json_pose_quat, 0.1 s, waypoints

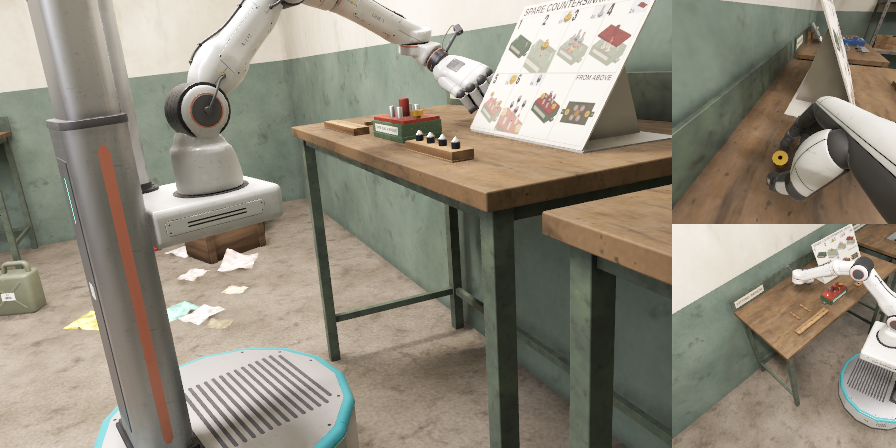R 809 -182 883, 52 -18 -83, -29 -96 3, 30, tips 21 30 177, 22 100 178, 9 62 105, -14 58 93, -30 56 82. Base. Camera -375 -1227 1058, 50 82 -28, 83 -55 -11
{"arm": {"position": [0.809, -0.182, 0.883], "rotation": [0.055, 0.948, -0.136, 0.283], "gripper": 0.030, "thumb": [0.021, 0.030, 0.177], "index": [0.022, 0.100, 0.178], "middle": [0.009, 0.062, 0.105], "ring": [-0.014, 0.058, 0.093], "little": [-0.030, 0.056, 0.082]}, "base": [0.000, 0.000, 0.000]}

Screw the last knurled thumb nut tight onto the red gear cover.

{"arm": {"position": [0.790, -0.175, 0.918], "rotation": [0.052, 0.962, -0.074, 0.258], "gripper": 0.027, "thumb": [0.021, 0.033, 0.176], "index": [0.021, 0.100, 0.178], "ring": [-0.014, 0.057, 0.094], "little": [-0.030, 0.055, 0.085]}}
